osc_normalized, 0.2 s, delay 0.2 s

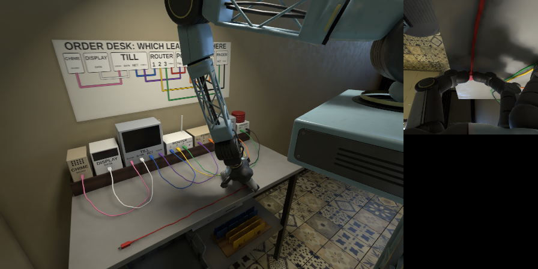R 437 -79 809, -3 -49 -87, 99 -14 4, 5, tips 0 -15 158, 30 128 153, 0 13 160, -30 110 169. Base. Camera 67 530 1366, 68 -62 -40, -68 -73 -2

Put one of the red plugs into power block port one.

[0.046, -0.005, 0.197, 0.010, 0.007, 0.082, 1.00, 0.000, 0.000, 0.000, 0.000, 0.000, 0.000, 0.000, 0.000, 0.000, 0.000, 0.000, 0.000, 0.000, 0.000, 0.000]
